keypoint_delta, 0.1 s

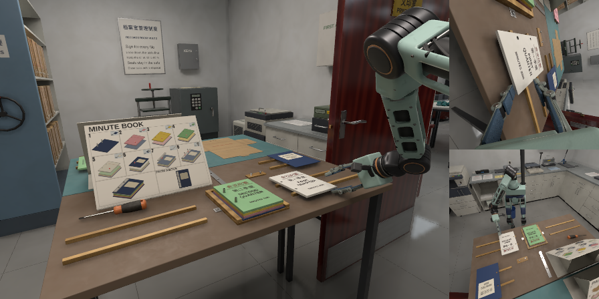R 382 365 847, -39 54 75, -25 -84 48, 50. Base. Camera 411, -1 27 96, 100 3 0

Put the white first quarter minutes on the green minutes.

R501502497493486512499490501 B500500500
